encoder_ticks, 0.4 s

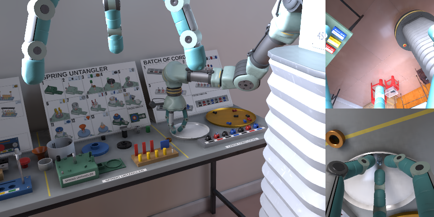R joints 4 39 22 74 73 -115 132, 335 -598 22, 0 0 -100, -51 -86 0, 16, tips 0 -16 147, 14 8 147, -14 8 147. L joints 123 37 -109 80 -105 118 -90, 538 260 497, 0 0 -100, 0 -100 0, 142, tips 0 82 147, 71 -41 147, -71 -41 147. Torso joints 471. Base. Camera 536 581 553, -12 -93 -34, -99 15 -5
2098,2497,2293,2888,2877,735,3551,16,0,-16,147,14,8,147,-14,8,147,3443,2473,806,2960,851,3393,1022,142,0,82,147,71,-41,147,-71,-41,147,471,0,0,2048

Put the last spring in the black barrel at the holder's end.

2097,2496,2294,2888,2875,738,3549,7,0,-11,147,10,6,147,-10,6,147,3443,2473,806,2959,851,3393,1022,142,0,82,147,71,-41,147,-71,-41,147,471,0,0,2048
